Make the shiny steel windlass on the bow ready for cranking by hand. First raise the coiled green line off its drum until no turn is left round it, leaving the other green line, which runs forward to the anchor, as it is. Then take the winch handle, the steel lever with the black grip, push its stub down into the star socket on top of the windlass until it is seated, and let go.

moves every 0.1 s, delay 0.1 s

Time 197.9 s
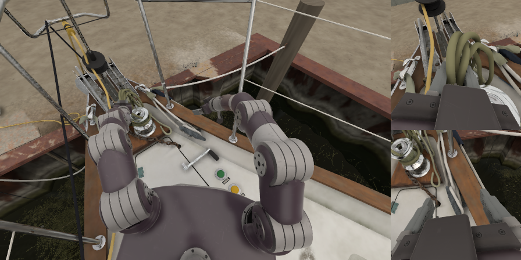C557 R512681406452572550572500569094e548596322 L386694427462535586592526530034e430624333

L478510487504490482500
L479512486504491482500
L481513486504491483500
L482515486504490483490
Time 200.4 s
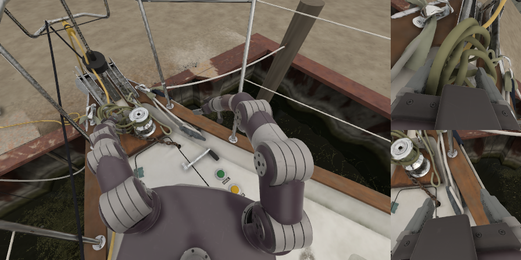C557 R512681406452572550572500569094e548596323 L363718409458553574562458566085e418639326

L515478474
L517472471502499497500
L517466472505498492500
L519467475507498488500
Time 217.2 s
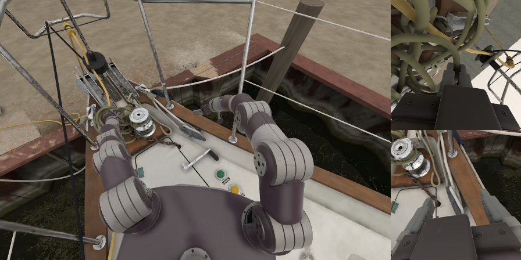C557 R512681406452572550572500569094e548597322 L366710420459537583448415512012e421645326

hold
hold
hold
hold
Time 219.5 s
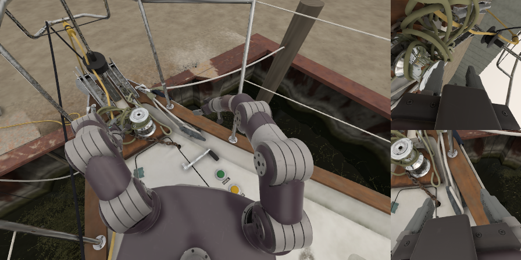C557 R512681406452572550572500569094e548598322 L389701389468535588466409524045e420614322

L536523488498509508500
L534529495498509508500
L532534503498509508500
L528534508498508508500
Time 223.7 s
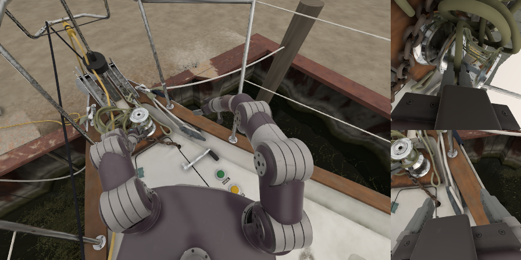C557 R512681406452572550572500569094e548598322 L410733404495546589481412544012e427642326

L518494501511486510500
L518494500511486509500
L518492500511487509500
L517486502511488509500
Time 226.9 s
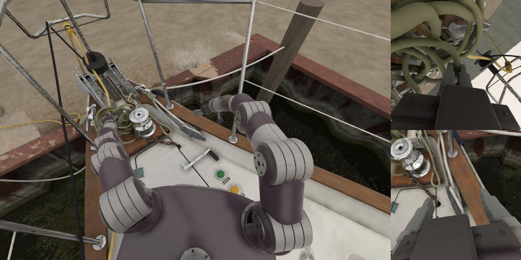C557 R512681406452572550572500569094e548598322 L364713416459537583447416511012e419646324

hold
hold
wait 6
L501498498500499500533
hold
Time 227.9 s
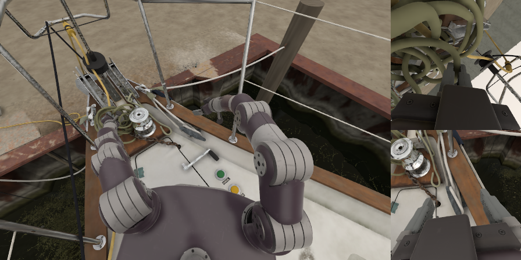C557 R512681406452572550572500569094e548598322 L364713416459537583447416511012e419646325

L501498499
hold
hold
L505494492
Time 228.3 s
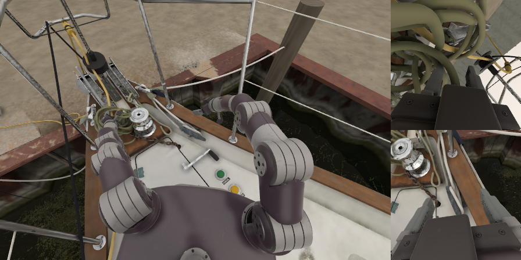C557 R512681406452572550572500569094e548597322 L364713416458538583446416511045e420646325

L510489482
L514478471
L518470464500501500517
L524467468498502501500
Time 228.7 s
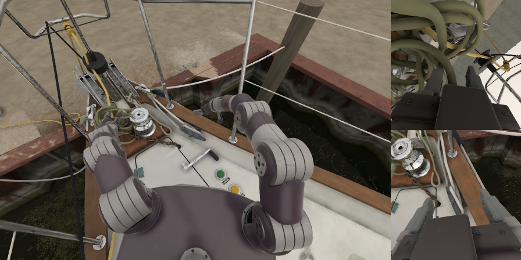C557 R512682406452572550572500569094e548597322 L367709409458537583447416511045e418633325

L531471479497504503500
L534478491494508505500
L535487498492512507500
L536494504491514509500
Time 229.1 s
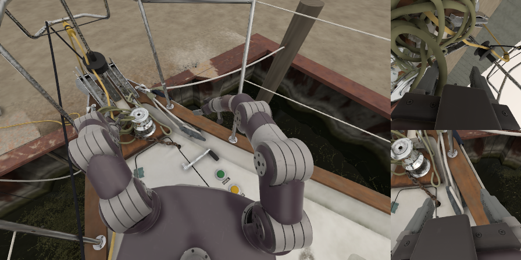C557 R512681406452572550572500569094e548598322 L379698400461540583451415518062e420613325

L539497507491515509500
L540498508491515509500
L540499506491515509500
L540500505492515510500
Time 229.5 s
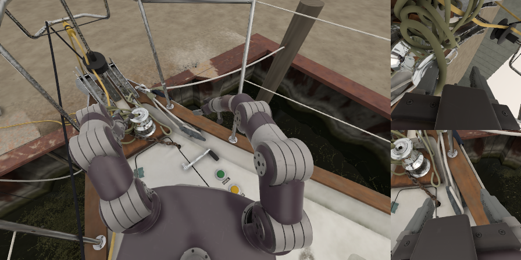C557 R512681406452572550572500569094e548598322 L394697402473547584467413538062e426607327

L539500504492515510500
L538500503493515509500
L538500502493515509500
L538501500493516509500
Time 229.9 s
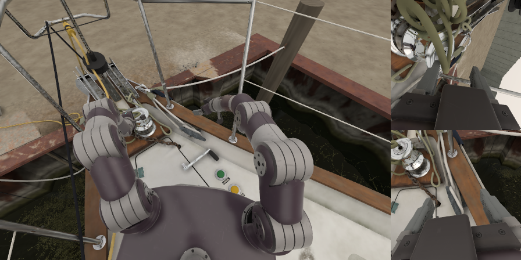C557 R512681406452572550572500569094e548598322 L410697404484553583489415552062e433603329

L537501499494516510500
L536502498494516510500
L536503497494515509500
L536503497495516509500
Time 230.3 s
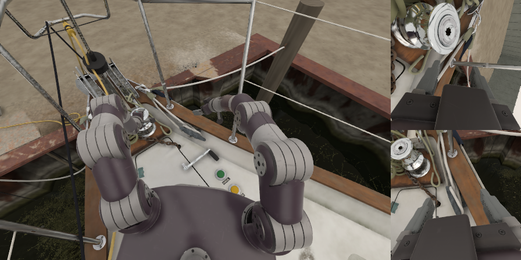C557 R512681406452572550572500569094e548598322 L425698404494560580514421560062e439600331

L535504496495516509500
L534504494495516509500
L533504494495516509500
L533506493496516510500
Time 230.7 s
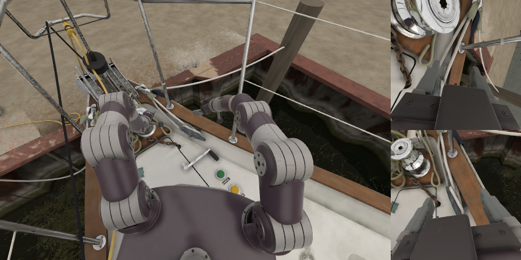C557 R512681406452572550572500569094e548598322 L440700403503566575537429560062e445598332

L533506492496516509500e514502500
L523504493497512506500e510503499
L510500497
hold
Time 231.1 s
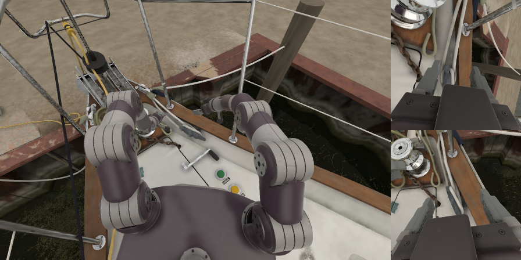C557 R512681406452572550572500569094e548597322 L452702400510571570558438553062e451597332

L500499500500500500500
hold
L500499500
L509501497499505503500
L521505493498511506500
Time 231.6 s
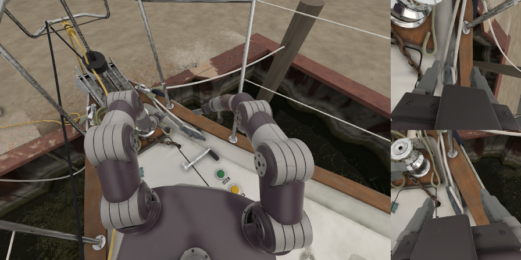C557 R512680406452572550572500569094e548597322 L452702400511571570559439553062e451597332

L529507490497516508500
L530508489497517509500
L529509488498517509500
L529510488498517509500
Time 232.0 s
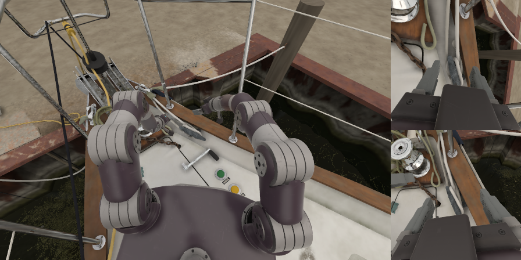C557 R512680406452572550572500569094e548597322 L463705397516575564574448542062e456597332

L528511487497517509500
L527511486498517509500
L526511485498517508500
L526511485498517508500
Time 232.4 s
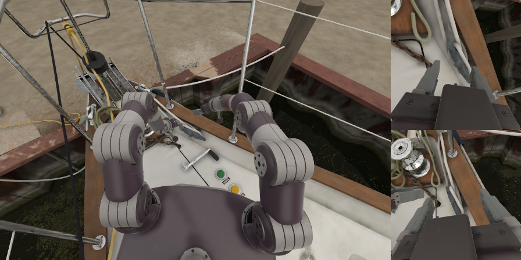C557 R512680406452572550572500569094e548597322 L474710392521579557588460523062e462599333

L525512485498518508500
L524513484499518508500
L523513484499517507500
L523514483499517507500
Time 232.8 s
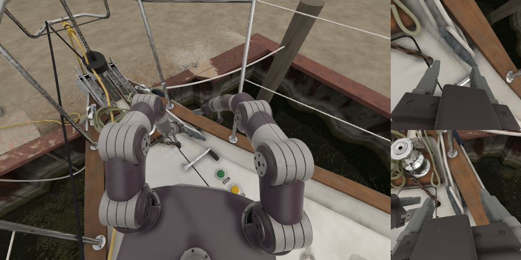C557 R512680406452572550572500569094e547597322 L484715386525583549596471500062e468601333

L522514483499518507500
L521514483499518508500
L520514483499517508500
L520515482499518507500
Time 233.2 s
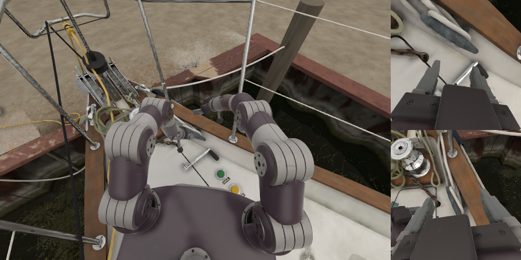C557 R512680406452572550572500569094e547597322 L493721379527587541595481476062e474605332

L519515482499518507500
L518515482500518506500
L517516481500518506500
L516516481500518506500
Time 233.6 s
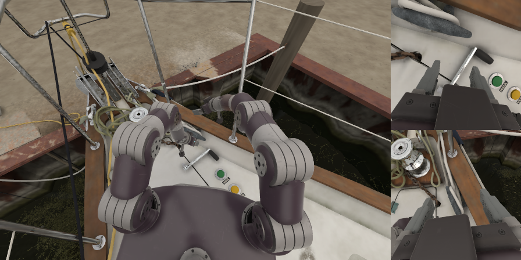C557 R512680406452572550572500569094e547597322 L501728372528590533588490453062e480609332

L516516481500518507500
L516515482500518506500
L513514483500515505500
L510510487500512504500
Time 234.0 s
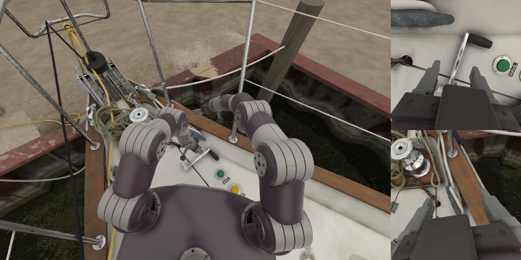C557 R512680406452572550572500569094e547597322 L508735364527593525573497431062e486615330

L506506491500508503500
L502502496
hold
hold
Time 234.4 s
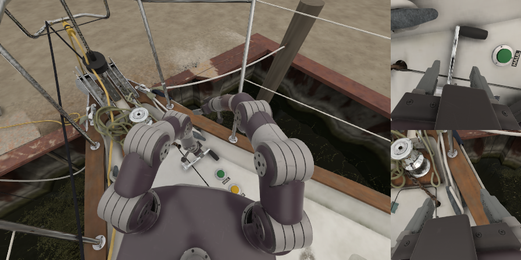C557 R512680406452572550572500569094e547597323 L511738360526594522564500423062e488617329

hold
hold
L500500500
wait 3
L502516503
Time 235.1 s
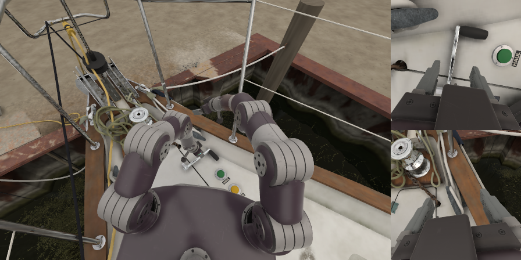C557 R512680406452572550572500569094e547597323 L511738361526594522564500423062e488617329

L505534506500499500500
L506543507
L506539507
L503525504
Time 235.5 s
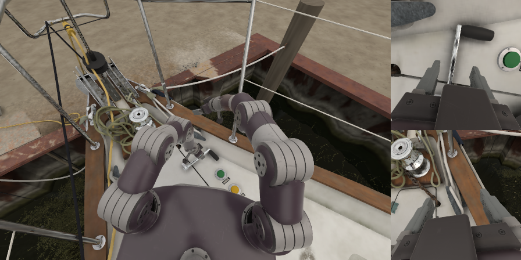C557 R512680406452572550572500569094e547597322 L512750363526594521564500424062e489629331

hold
L500500501
hold
L500500500500499500478
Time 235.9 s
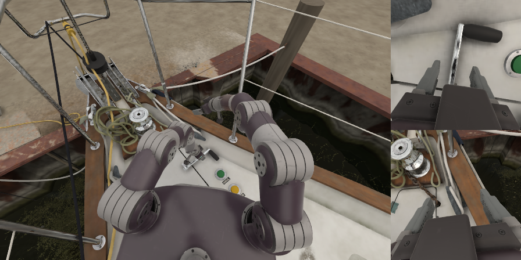C557 R512680406452572550572500569094e547597322 L513756364526594522565500424062e490636331

L502503501
L503508502
L505513504
L506515505
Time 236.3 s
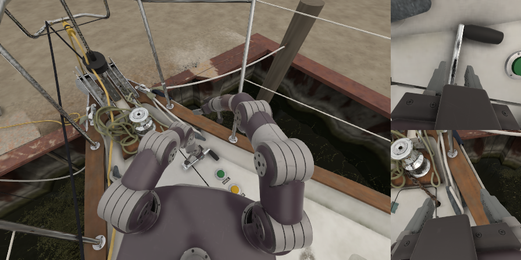C557 R512680406452572550572500569094e547597323 L514758364526594522565500424040e490638331

L507517505
L507517506
L506514505
L504510504
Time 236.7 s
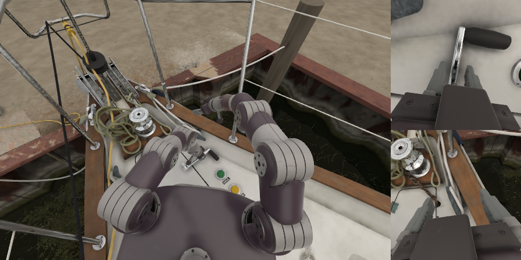C557 R512680406452572550572500569094e547597322 L517765367526594521565499424040e492646332

L502505502501500500500
hold
hold
L500498500500500500460
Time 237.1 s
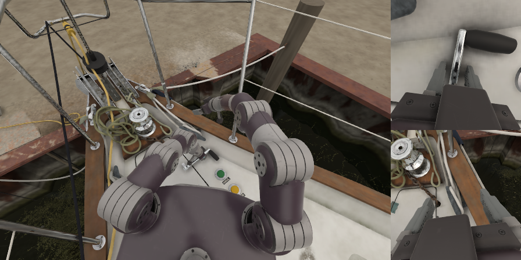C557 R512680406452572550572500569094e547597322 L518768368526594522565500424040e492649331

hold
L500499499
hold
hold
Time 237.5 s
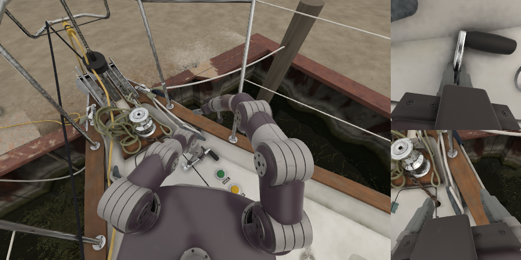C557 R512680406452572550572500569094e547597323 L518768368526594522565499424013e492649332

hold
L499488498
L497473497
L496454497
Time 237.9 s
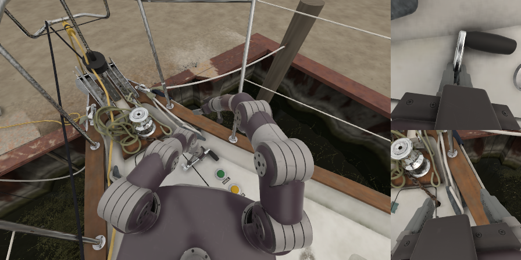C557 R512681406452572550572500569094e547597322 L517765367526594522565500424013e492647331

L493444494
L492442497500499499500
L492448501500496498500
L492461506501491495500e489468498
